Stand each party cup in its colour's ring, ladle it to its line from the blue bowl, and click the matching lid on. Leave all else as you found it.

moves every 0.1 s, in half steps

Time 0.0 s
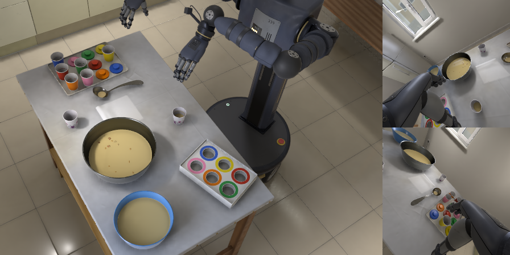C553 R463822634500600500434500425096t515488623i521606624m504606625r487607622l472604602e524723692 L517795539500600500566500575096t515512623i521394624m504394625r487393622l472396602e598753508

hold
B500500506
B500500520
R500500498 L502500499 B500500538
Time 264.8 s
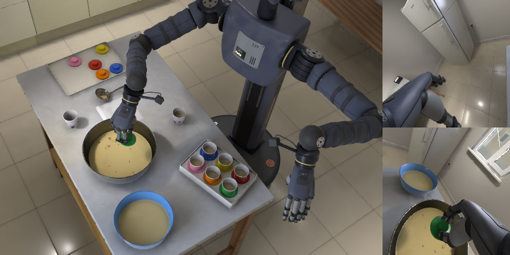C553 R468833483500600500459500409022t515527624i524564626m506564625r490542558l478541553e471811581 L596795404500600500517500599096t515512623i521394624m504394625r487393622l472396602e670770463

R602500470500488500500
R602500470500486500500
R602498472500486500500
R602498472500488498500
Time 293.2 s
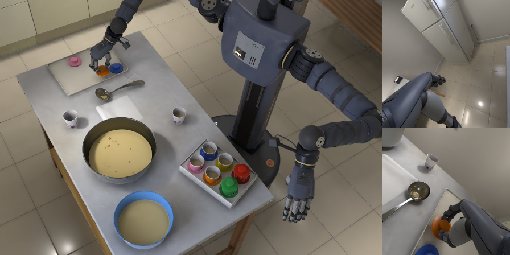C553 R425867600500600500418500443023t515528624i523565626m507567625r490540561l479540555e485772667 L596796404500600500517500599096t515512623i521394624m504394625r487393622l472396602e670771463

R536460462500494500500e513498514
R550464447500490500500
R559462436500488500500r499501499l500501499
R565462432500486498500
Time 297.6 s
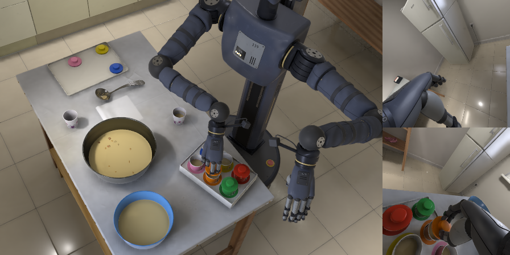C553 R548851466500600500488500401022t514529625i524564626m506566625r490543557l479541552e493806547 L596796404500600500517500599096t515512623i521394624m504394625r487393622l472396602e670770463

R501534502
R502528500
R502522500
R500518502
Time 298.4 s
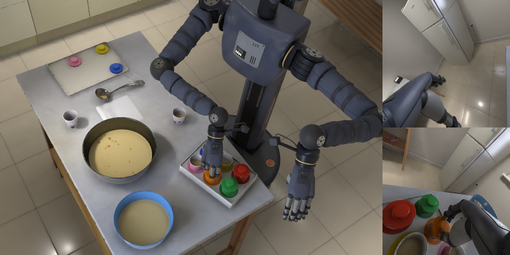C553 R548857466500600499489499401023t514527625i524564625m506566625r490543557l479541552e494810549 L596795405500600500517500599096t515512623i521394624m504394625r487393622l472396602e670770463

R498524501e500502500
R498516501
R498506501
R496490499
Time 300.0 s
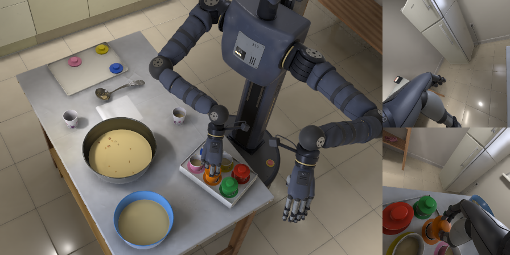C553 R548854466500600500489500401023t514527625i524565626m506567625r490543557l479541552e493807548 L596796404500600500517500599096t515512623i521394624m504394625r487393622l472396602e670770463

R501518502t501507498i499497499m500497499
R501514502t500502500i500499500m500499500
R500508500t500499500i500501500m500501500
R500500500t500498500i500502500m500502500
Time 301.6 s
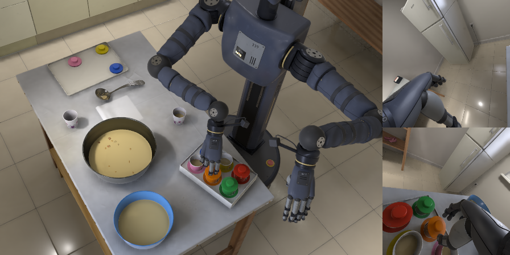C553 R546850468500600500487500401042t515519625i524575626m506575626r490541566l479539560e490805549 L596796404500600500517500599096t515512623i521394624m504394625r487393622l472396602e670770463

R452492550500512500500
R438496565500514500500
R430498575500516500500
R425502578502518500500e444500575
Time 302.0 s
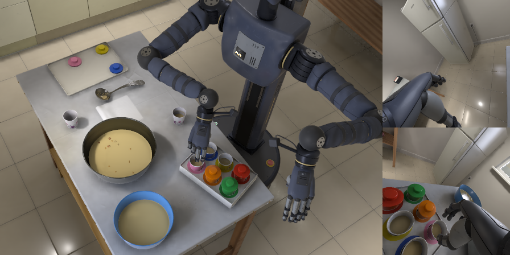C553 R533848482500600499477499403042t515519625i524575626m506575626r490541566l479539560e479806561 L596796404500600500517500599096t515512623i521394624m504394625r487393622l472396602e670771463

R425502578502518500500e448494578
R425500576502518500500e450494584
R425500576500518500500e457494588
R427500577500516500500e460492595
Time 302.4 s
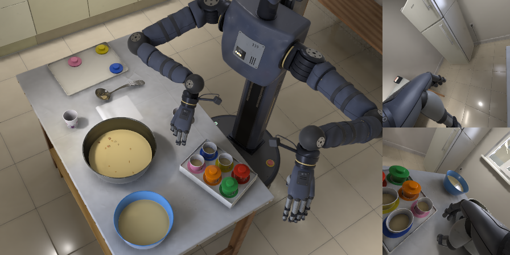C553 R519848497500600499465499406042t515519625i524575626m506575626r490541566l479539560e469805581 L596796404500600500517500599096t515512623i521394624m504394625r487393622l472396602e670770463

R427502579502516500500e466488597
R425500578502518500500
R427500577502518499500
R429500577500518498500
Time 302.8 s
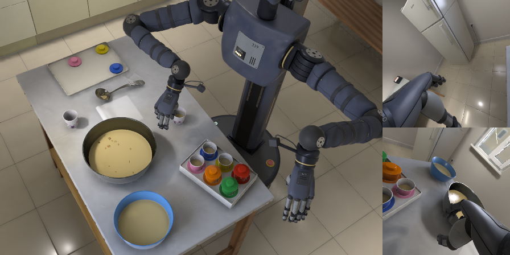C553 R503848515500600499453500412042t515519625i524575626m506575626r490541566l479539560e463802603 L596796404500600500517500599096t515512623i521394624m504394625r487393622l472396602e670770463

R429500579500518500500
R428500581502518500500e500464607
R430500582502518500500e508460607
R432500582500518500500e518460608
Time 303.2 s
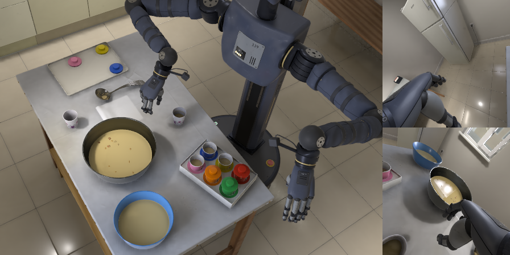C553 R485848535501600500439500420042t515519625i524575626m506575626r490541566l479539560e464795628 L596795404500600500517500599096t515512623i521394624m504394625r487393622l472396602e670770463

R434500584500516500500e527454606
R435500585500518500500
R439500588502518500500
R443500589502518500500
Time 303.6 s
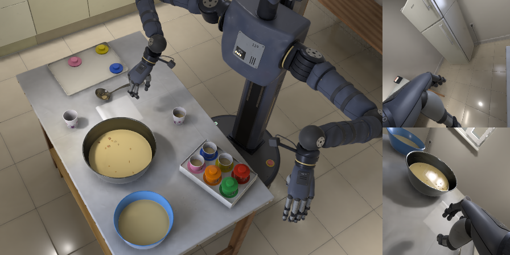C553 R471849555500600500429500429042t515519625i524575626m506575626r490541566l479539560e472785651 L596796404500600500517500599096t515512623i521394624m504394625r487393622l472396602e670770463

R448500592500518500500
R455502596500518500500
R459502599500518500500
R459504599500516500500
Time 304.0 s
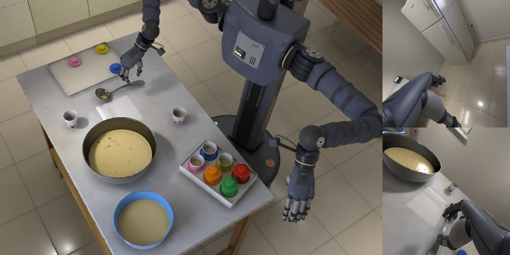C553 R461849576501600500420500440042t515519625i524575626m506575626r490541566l479539560e485772667 L596796404500600500517500599096t515512623i521394624m504394625r487393622l472396602e670770463

R455510598500516500500e564454551
R452514593500516500500e554464538
R447516590502516500500e541470525
R443522589502514500500e531478516
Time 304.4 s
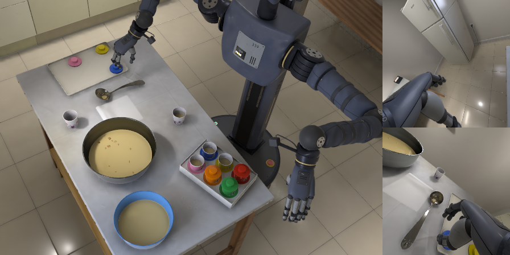C553 R451852598500600500413500450042t515519625i524575626m506575626r490541566l479539560e497764676 L596796404500600500517500599096t515512623i521394624m504394625r487393622l472396602e670770463

R439524586500514500500
R438524583500514500500
R436526583500514500500
R436526583500514500500
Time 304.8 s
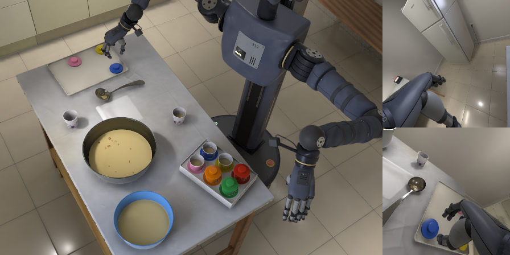C553 R437857617501600499409500459042t515519625i524575626m506575626r490541566l479539560e500760677 L596796404500600500517500599096t515512623i521394624m504394625r487393622l472396602e670770463

R436526581502514500500
R439526580501514502500
R442524574500512502500
R452518562500510500500
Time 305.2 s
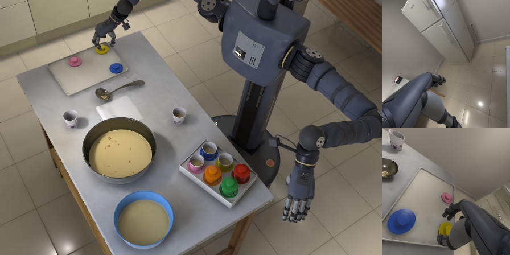C553 R424863635500600499405500469042t515519625i524575626m506575626r490541566l479539560e496760674 L596796404500600500517500599096t515512623i521394624m504394625r487393622l472396602e670770463

R464512547500508500500
R479508528
R491502512502502500500
R497498503
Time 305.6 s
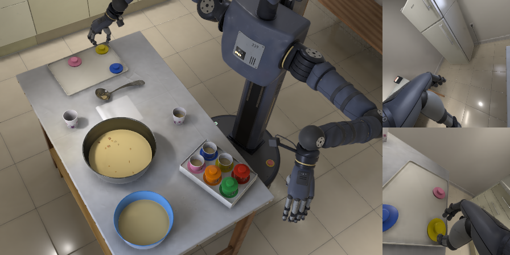C553 R419865642500600500404500472042t515519625i524575626m506575626r490541566l479539560e492759671 L596796404500600500517500599096t515512623i521394624m504394625r487393622l472396602e670770463

hold
R500500500
hold
hold
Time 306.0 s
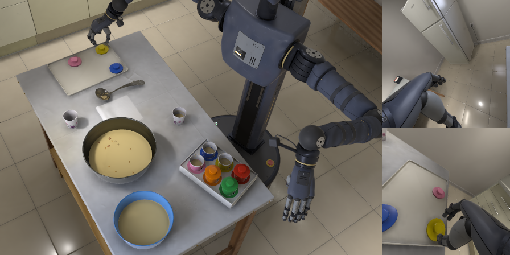C553 R419865642500600500404500473042t515519625i524575626m506575626r490541566l479539560e492759671 L596796404500600500517500599096t515512623i521394624m504394625r487393622l472396602e670770463

R500508500
R500518500
R498528500
R498532500t500505500i500495500m500495500
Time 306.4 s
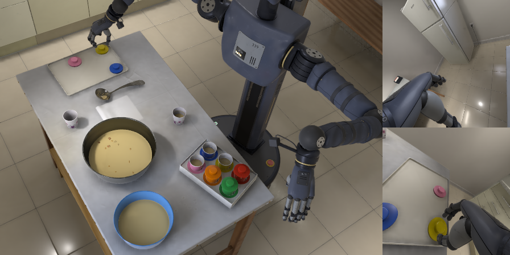C553 R419868642500600500404500473042t515519625i524575626m506575626r490541566l479539560e492763671 L596796404500600500517500599096t515512623i521394624m504394625r487393622l472396602e670770463

R500528500t500506500i500494500
R500520500t500506500i500494500m500494500
R500510500t500506500i500494500m500494500
Rt500505500i500494500m500494500
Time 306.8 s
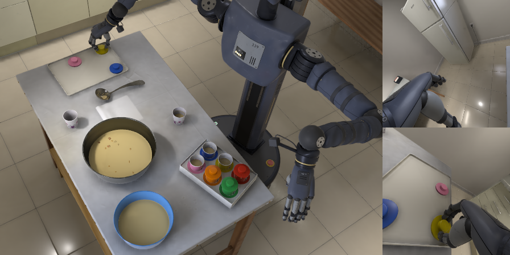C553 R418873642500600500404500473030t515525625i524569626m506570626r490541566l479539560e491767672 L596796404500600500517500599096t515512623i521394624m504394625r487393622l472396602e670770463

Rt500506500i500494500m500495500
Rt500502499i500498499m500499499
Rt500507498i499497499m500498499l500500499
Rt501510497i499496498m500497498r500500497l500500497
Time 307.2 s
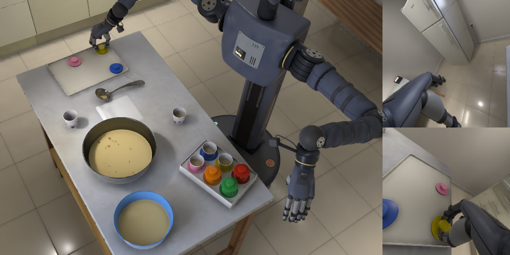C553 R419873642500600500404500473025t515526625i524565626m506566625r490541566l479539560e491767672 L596796404500600500517500599096t515512623i521394624m504394625r487393622l472396602e670770463

R500500500t501509498i499496499
R502492500r500500497
R502478500r500500497l501501497
R505460497
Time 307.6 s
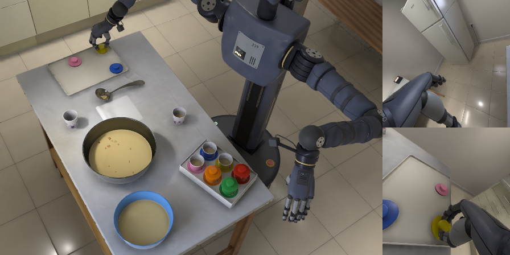C553 R419872642500600500404500473023t515528624i524565625m506566625r490541563l479539557e492765672 L596796404500600500517500599096t515512623i521394624m504394625r487393622l472396602e670770463

R509448490500498500500
R523454475500494500500r500500497l500500498
R537464460500490500500
R549466446498486500500
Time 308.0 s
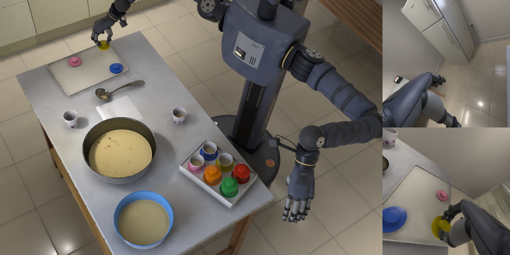C553 R424861636500600500405500469023t515528624i524565625m506566625r490541559l479540553e496757673 L596796404500600500517500599096t515512623i521394624m504394625r487393622l472396602e670770463

R560466435498484500500r499501499l500501499
R565466428500484500500e532496520
R567468428500484500500
R567468428500482500500
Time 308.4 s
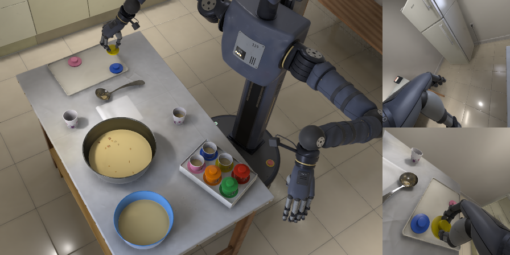C553 R437853621500600500410500457022t515528624i524565625m506566625r490541558l478541553e503756677 L596796404500600500517500599096t515512623i521394624m504394625r487393622l472396602e670770463

R565468428500482500500
R563470423499482498500
R557474419499482498500
R550482414500482500500
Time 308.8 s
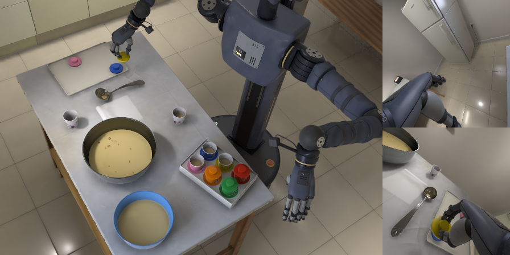C553 R451847604500600500416500445022t515528624i524565625m506566625r490541558l478541552e503755677 L596796404500600500517500599096t515512623i521394624m504394625r487393622l472396602e670770463

R542488407500484500500
R532496403499484498500
R525500399499482498500
R523502399500482500500
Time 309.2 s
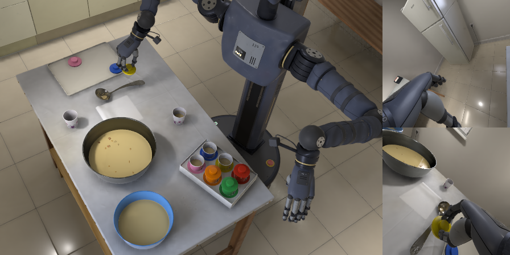C553 R458845582501600500424500435022t515528624i524565625m506566625r490541558l478541552e491765671 L596796404500600500517500599096t515512623i521394624m504394625r487393622l472396602e670770463

R525502399500482500500
R532502403500482500500
R540500407500484502500
R549500409498484501500
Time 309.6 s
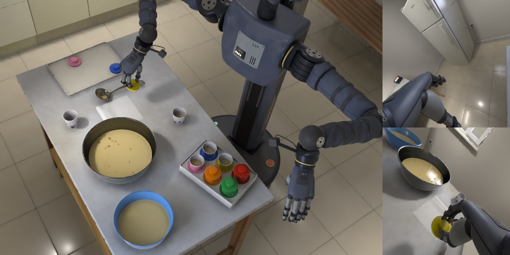C553 R465846560500600500434500425022t515528624i524565625m506566625r490541558l478541552e476780658 L596796404500600500517500599096t515512623i521394624m504394625r487393622l472396602e670770463

R559502414498482500500
R564502419500482500500e461556416
R567502422500482500500e467550411
R572502425500482500500e474550407
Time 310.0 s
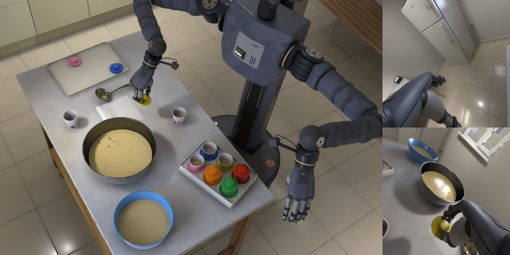C553 R478846541500600500445500417022t515528624i524565625m506566625r490541558l478541552e467793639 L596796404500600500517500599096t515512623i521394624m504394625r487393622l472396602e670770463

R575502430500482500500e481546404
R579502433500482500500
R580502435500482500500
R581502438498482500500
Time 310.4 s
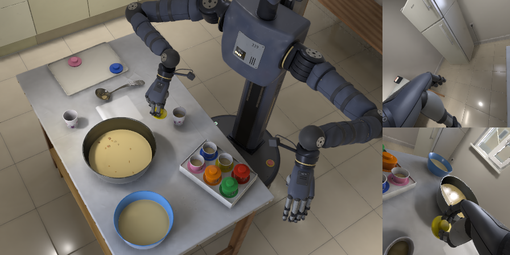C553 R495847526500600500457500410022t515528624i524565625m506566625r490541558l478541552e464803617 L596796404500600500517500599096t515512623i521394624m504394625r487393622l472396602e670771463

R581500438498484500500
R585500441500484500500e516526397
R586502443500482500500e521520400
R586502443500482500500e529520402
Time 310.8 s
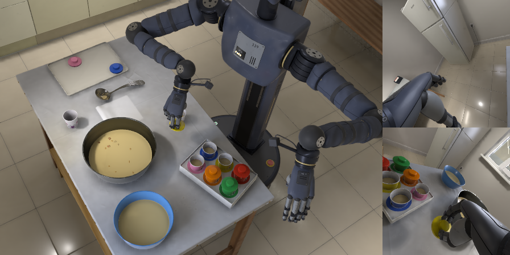C553 R514847512500600500469500405022t515528624i524565625m506566625r490541558l478541552e467810595 L596796404500600500517500599096t515512623i521394624m504394625r487393622l472396602e670770463

R586502443500484500500e536520404
R588502446500484500500e541516409
R588502446500484500500e545512412
R586502445498484500500e549508418
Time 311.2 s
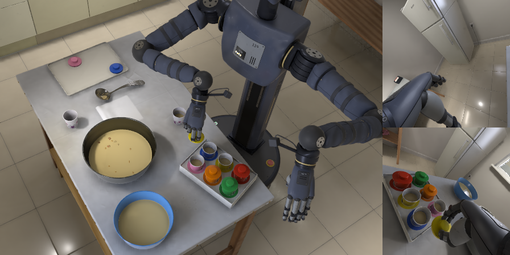C553 R531848501500600501480501402022t515528624i524565625m506566625r490541558l478541552e476813573 L596796404500600500517500599096t515512623i521394624m504394625r487393622l472396602e670770463

R586502445498484500500e552504422
R585500447498484500500
R583500449500484500500
R568500457500486500500
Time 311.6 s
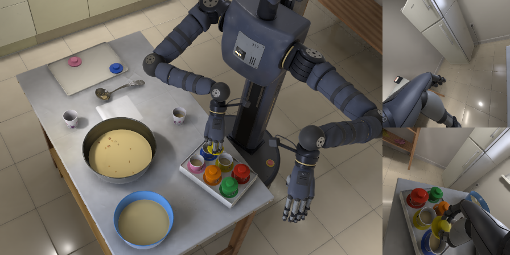C553 R550848488500600500492500400022t515528624i524565625m506566625r490541558l478541552e488814556 L596796404500600500517500599096t515512623i521394624m504394625r487393622l472396602e670770463

R553500468498490500500
R532500479498494500500
R515500491
R505500497
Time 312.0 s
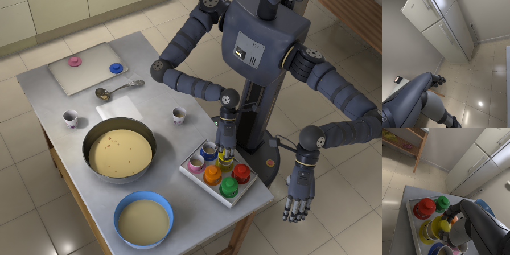C553 R560848481500600500499500400022t515528624i524565625m506566625r490541558l478541552e494814551 L596796404500600500517500599096t515512623i521394624m504394625r487393622l472396602e670770463

hold
hold
hold
R500510502
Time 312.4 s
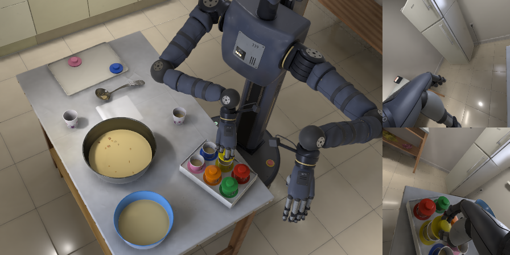C553 R560848481500600500499500400022t515528624i524565625m506566625r490541558l478541552e494814551 L596796404500600500517500599096t515512623i521394624m504394625r487393622l472396602e670770463

R501522504
R501530502t500506499i500496499m500498500r500501499
R500534502
R500530502e498508508
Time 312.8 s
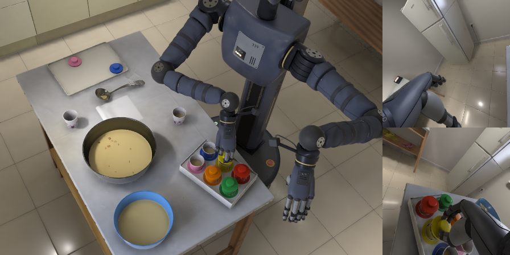C553 R561854481500600500499500400023t515528625i524565625m506566625r490542557l478541552e495817552 L596796404500600500517500599096t515512623i521394624m504394625r487393622l472396602e670770463

R500522500
R500518500
R500518500
R500522502
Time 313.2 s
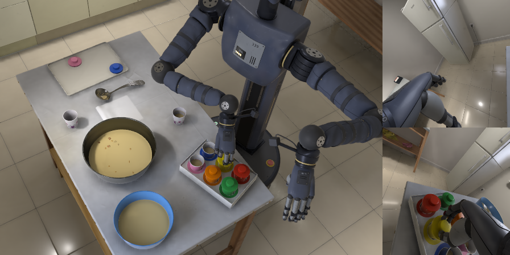C553 R561857481500600499499499400023t514527625i524565625m506566625r490542557l478541552e495818553 L596795405500600500517500599096t515512623i521394624m504394625r487393622l472396602e670770463

R500526502
hold
hold
R498516501
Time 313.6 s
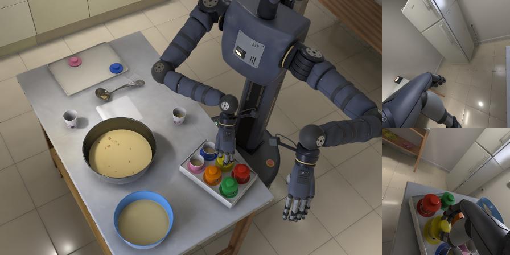C553 R561857481500600499499499400023t514527624i524565625m506566625r490542557l478541552e495818553 L596795405500600500517500599096t515512623i521394624m504394625r487393622l472396602e670770463

R498506501
R498490500
R496476499
R498474500t501508498i499496499m500496499
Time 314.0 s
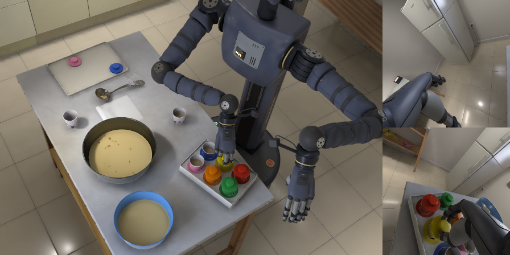C553 R560856481500600500499500400024t514527625i524565625m506566625r490542557l478541552e495817552 L596796404500600500517500599096t515512623i521394624m504394625r487393622l472396602e670770463

R500484500
R500492500
hold
hold
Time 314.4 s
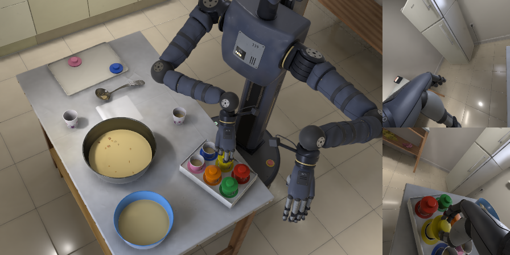C553 R560853481500600500499500400024t514527625i524565625m506566626r490542557l478541552e494816552 L596796404500600500517500599096t515512623i521394624m504394625r487393622l472396602e670770463

hold
hold
hold
hold
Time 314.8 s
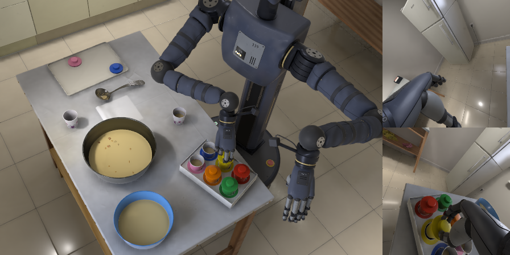C553 R560853481500600500499500400024t514527624i524565625m506566626r490542557l478541552e494816552 L596796404500600500517500599096t515512623i521394624m504394625r487393622l472396602e670770463

hold
R500506502
R501514502
R501518502
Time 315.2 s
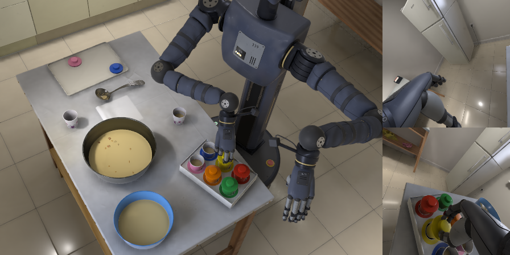C553 R560854481500600500499500400024t514527624i524565625m506566626r490542557l478541552e494817552 L596796404500600500517500599096t515512623i521394624m504394625r487393622l472396602e670770463

R501516502t500506499i499497500m500497499
R502512500t500502500i500499500m500499500
R500508500t500499500i500501500m500501500
R500500500t500498500i500502500m500502500
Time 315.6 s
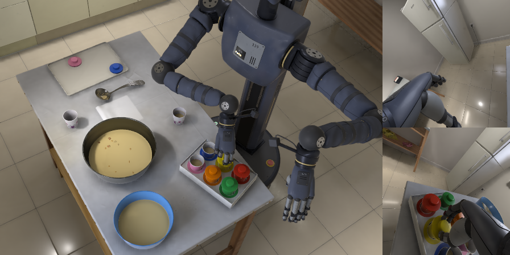C553 R560857481500600500499500400025t514526625i524566626m506566626r490542557l478541552e495818553 L596796404500600500517500599096t515512623i521394624m504394625r487393622l472396602e670770463

Rt500497500i500504500m500504500
R500498500t500496500i500505500m500505500
Rt501493500i500507500m500507500r500499504l500499502
Rt501495500l501498503
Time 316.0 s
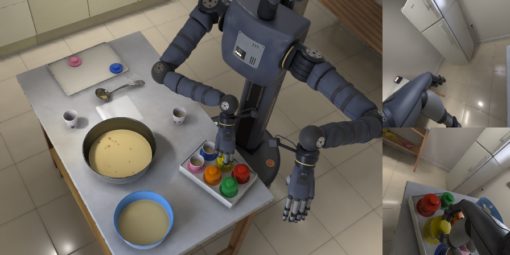C553 R560857481500600500499500400033t514523625i524570626m506571626r490542557l478541552e495818553 L596796404500600500517500599096t515512623i521394624m504394625r487393622l472396602e670770463

Rl501499505
Rr500500502
R500498500r500500502l500500503
R500488500r500500502
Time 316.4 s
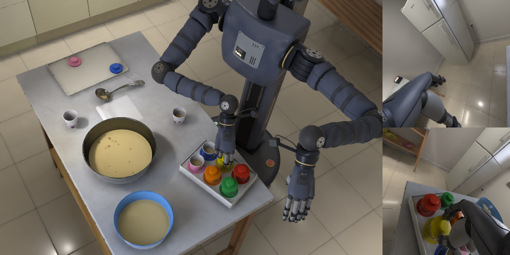C553 R560857481500600500499500400041t515519625i524574626m506575626r490541562l479539558e495818553 L596796404500600500517500599096t515512623i521394624m504394625r487393622l472396602e670770463

R500476502r500500502l500500502e493484494
R493466504r500500502
R482462508500502500500r500500502
R464470514500506498500
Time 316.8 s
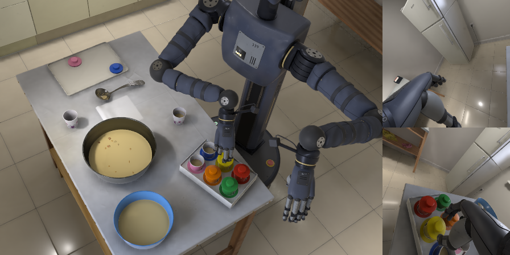C553 R559850482500600500499500400041t515519625i524574626m506575626r490541565l478539559e493815552 L596796404500600500517500599096t515512623i521394624m504394625r487393622l472396602e670770463

R442480518500510500500r500499501
R421486526500512500500
R408486531500514500500e440486557
R403486535502514500500
